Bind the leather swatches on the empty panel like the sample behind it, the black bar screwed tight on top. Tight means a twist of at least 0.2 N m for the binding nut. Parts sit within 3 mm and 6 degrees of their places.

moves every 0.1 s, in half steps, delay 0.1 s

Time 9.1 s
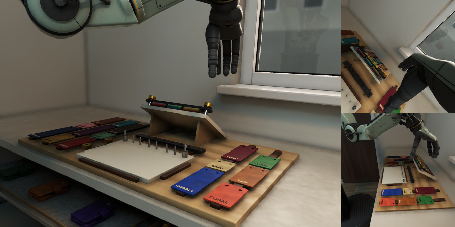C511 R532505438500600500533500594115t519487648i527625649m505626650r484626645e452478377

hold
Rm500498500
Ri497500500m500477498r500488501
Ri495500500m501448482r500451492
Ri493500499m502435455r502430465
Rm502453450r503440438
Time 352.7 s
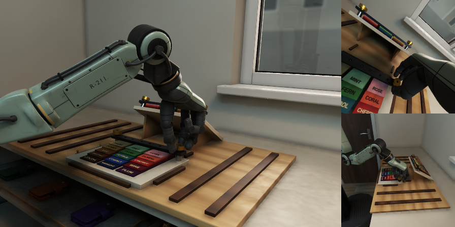C511 R507550416500600500563500578027t519533648i531579650m508579650r487548579e418527362

R501498499500418500500
R500500500500416503500
R500500500500424503500
R500498500501452501500i499500500
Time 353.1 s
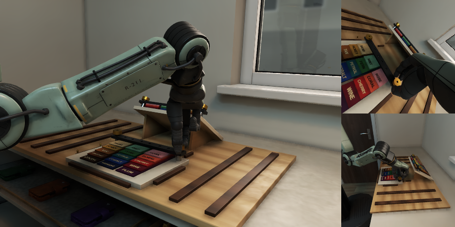C511 R507549416500600500506500600027t519533648i531580650m508579650r487548580e432522364

R500498500500482500500
R499500499499496501500
hold
hold
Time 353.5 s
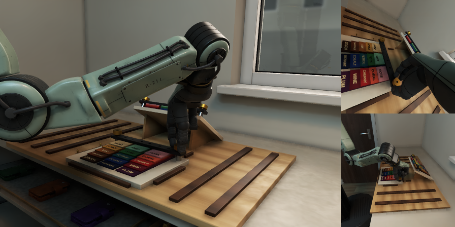C511 R507549416500600500484500599027t519533648i530580650m508579650r487548580e438519365

hold
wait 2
R500500500t501500500i500498500m500499500
R501502499t501503499i500497499m500498499
Rt502514497i500493498m500493498r500500498
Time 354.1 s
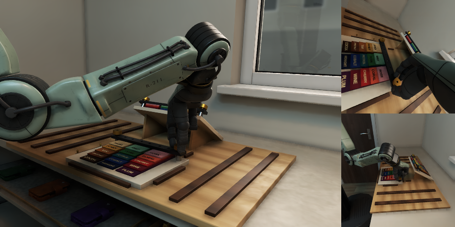C511 R507549416499600500484500599027t519533648i530579650m508579650r487548580e438519365

Rt500502500i500497500m500497500r500500501
Rt500496501i500497501m500496501r500500501
Rt500505499i500498500m500498499r500500501
Rt502520494i499492497m500492496r500500497
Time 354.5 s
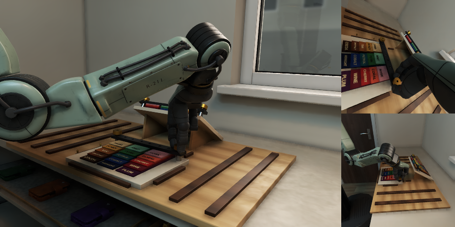C511 R507550416499600500484500599021t520535648i530575650m508575650r487548580e439519365

Rt503532488i498487494m499487493
Rt503531488i498487495m499486494r500500496
Rt504531488i498485495m499485494r500500496
hold
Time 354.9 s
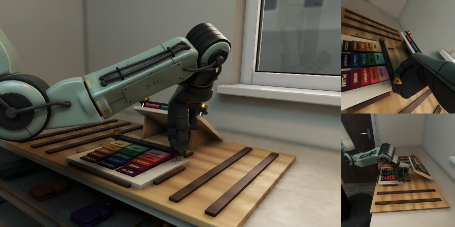C511 R507550416499600500484500599015t519539647i530573649m507574649r487548577e438519365

Rr500500497
Rr500501497
hold
R499500499500502500500r500501497
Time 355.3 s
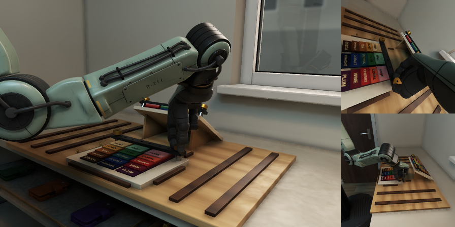C511 R507550416499600500484500599015t519539648i531573649m507573649r487549572e439519365

R497500500500510500500
R497500500500520500500r500501497
R497500500500530500500
R497500500500538500500
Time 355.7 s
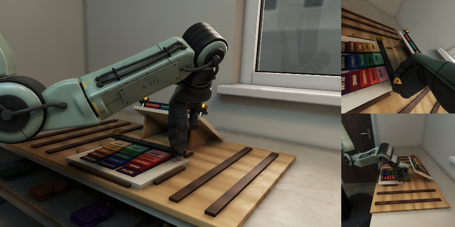C511 R507550416499600500492500600015t518539648i531573649m507573649r487550569e436520365

R496500502500540500500r500501499
R497500503500540500500
R499500501500540500500
R500500500499538499500t510531488
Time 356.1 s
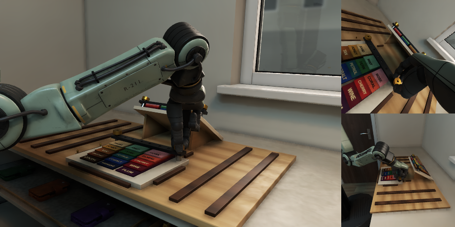C511 R507550416499600500520500598014t515539647i532571649m507574649r487551568e429523363

R501500501500526497500m500484493
R501500501501514499500
R503500500500510500500
R503500500499508501500
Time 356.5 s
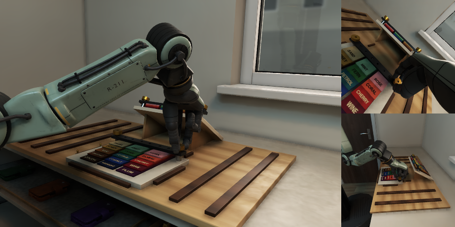C511 R506550416500600500539500592014t518539648i531570649m507574649r487551567e423525362

R501500501500508500500
R501500501500508500500
hold
hold
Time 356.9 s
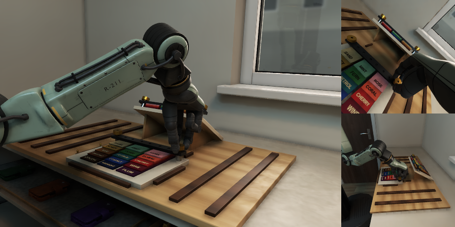C511 R506550416500600500544500590014t518539648i531570649m507575649r487551567e422526362

R503500500500510500500
R501500499500518500500
R500500500500520500500
R501500501500522500500t509530487m500483492
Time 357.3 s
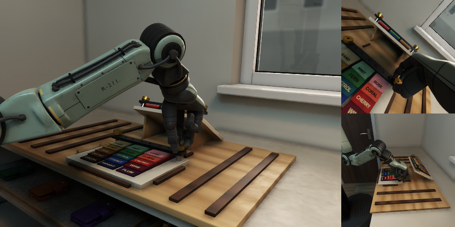C511 R506550416500600500550500587014t518540648i531570649m507575650r487551567e421526362

R503500500500520500500
R501500499500516500500
R503500500500510500500
hold
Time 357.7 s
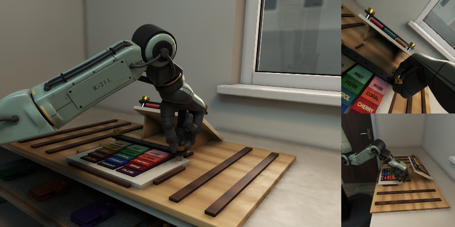C511 R506550416500600501561500579014t518540647i531570649m507575650r487551567e418527362

hold
hold
hold
R501500499500510500500
R501500499500518500500
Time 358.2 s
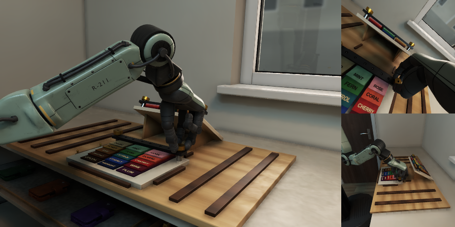C511 R506550416500600501562500578014t518540647i531570649m507575650r487551567e418527362

R501500501500520500500
R503500500499518499500t510530488i496489495m500481491
R503498497499512499500t502527489i497491496
Rt497525490i497489496m500478490
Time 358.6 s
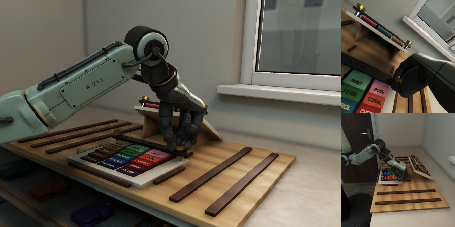C511 R506550417500600501571499570007t528545646i530568648m506575649r487551567e415528362

Rt492516493m501484493
Rm501485494
Rt492513494i500489496m501484493
R499500492499500501500t492513494i500488495m499483493
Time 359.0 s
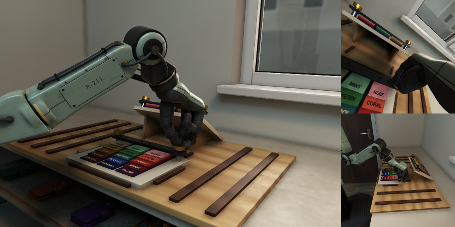C511 R507550417500600501573499569000t532558642i528568648m508572649r487551567e415528362

Rt492514494i499487495
Ri498487495m498482492
Rt494513494
R498500490t494506498i498490496m500487494r500499503
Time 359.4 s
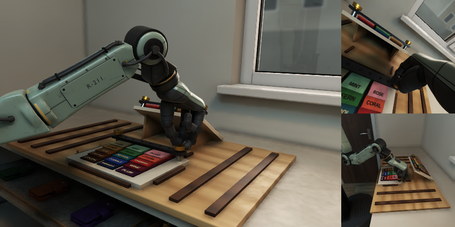C511 R507550417500600501573499569000t533559642i530569649m507571650r487551567e416527362

R498498490t492492504i499497499m501495498r500497507
R497492492t490482507i500502501m501500500r500498508
R497486492t490482506m501501500r500499507
R497486492t488481506i501501500r500500506
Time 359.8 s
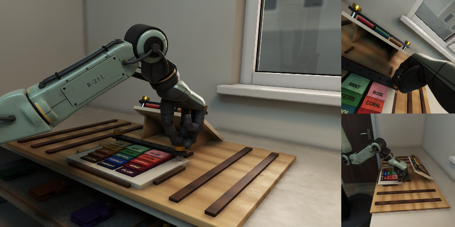C511 R507548417500600501573499569000t532554645i530571650m508573650r487549575e416527362

R500490494t487485503i501501500
R501492499t490488501i500505500m500503499
R500492500t497492500i500508500m500507499
Rt501495500i500509500m500509500
